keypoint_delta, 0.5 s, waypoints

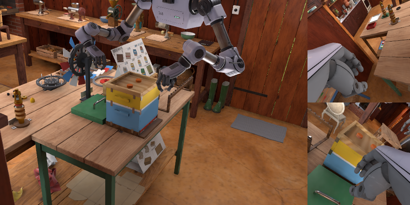R -290 649 1699, 4 100 -2, 88 -4 -47, 30, tips 15 24 125, 22 69 125, 5 69 126, -11 40 66, -27 38 60. L 98 555 1235, -10 99 -3, 94 10 32, 24, tips 15 -27 124, 22 -67 125, 5 -66 125, -11 -40 66, -27 -38 60. Base. Camera 962, 4 46 89, 100 -8 0

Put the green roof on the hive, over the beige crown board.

R501706500503500499495501503t500500500i500500500r500500500l500500500 L500500500496500498504500501t500500500i500500500m500500500r500500500l500500500 B500500500
